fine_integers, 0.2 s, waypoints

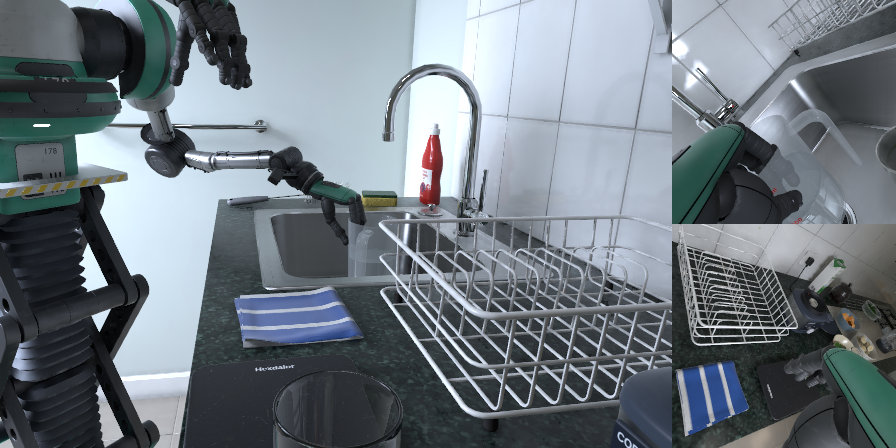R 437 15 483, 0 0 -100, 100 0 0, 96, tips 15 -12 123, 21 106 124, 4 106 125, -13 107 122, -28 104 102. L 390 439 171, 31 7 -95, -92 -23 -32, 0, tips 18 -37 124, 23 -54 126, 5 -47 124, -13 -47 122, -27 -51 109. Camera 928 -426 468, -54 80 -25, 83 56 3
43658,1530,48312,-22195,-22217,-36,9600,1495,-1202,12307,2112,10563,12425,395,10632,12533,-1254,10667,12163,-2815,10435,10223,38981,43928,17082,-22631,17738,-2956,0,1801,-3694,12372,2297,-5438,12565,484,-4661,12379,-1275,-4744,12211,-2662,-5095,10940

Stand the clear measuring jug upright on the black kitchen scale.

44387,-2524,48281,-22207,-22220,4,9600,1492,-1200,12307,2112,10562,12425,393,10631,12533,-1256,10666,12164,-2816,10434,10224,38978,41579,22652,-22268,18102,-3042,0,1688,-6612,10967,1939,-3529,11668,441,-4216,12068,-1274,-4732,12207,-2678,-4804,10844
